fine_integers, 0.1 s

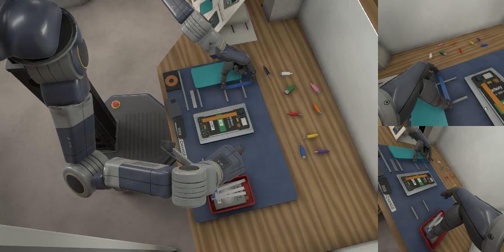R 403 -375 118, 0 0 -100, 77 64 0, 96, tips 15 -12 123, 24 105 124, 6 106 125, -10 41 65, -21 39 60. L 493 -78 27, 8 -46 -88, -99 -17 0, 57, tips 16 3 125, 15 -95 125, 6 -44 66, -10 -41 58, -21 -40 53. Base. Camera 342 -577 920, -2 37 -93, 100 -5 -4
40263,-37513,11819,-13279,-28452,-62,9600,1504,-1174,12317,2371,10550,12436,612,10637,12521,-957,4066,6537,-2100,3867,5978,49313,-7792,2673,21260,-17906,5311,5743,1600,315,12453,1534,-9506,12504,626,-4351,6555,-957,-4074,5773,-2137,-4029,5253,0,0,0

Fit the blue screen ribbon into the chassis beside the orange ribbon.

40281,-37520,11807,-13278,-28452,-64,9600,1500,-1133,12328,2394,10494,12457,618,10655,12518,-960,4070,6553,-2070,3865,5973,49195,-7815,2653,21273,-17909,5265,4261,1504,-1293,12591,1548,-7879,12612,626,-4451,6312,-1056,-4192,5635,-2113,-4059,5205,4,0,0
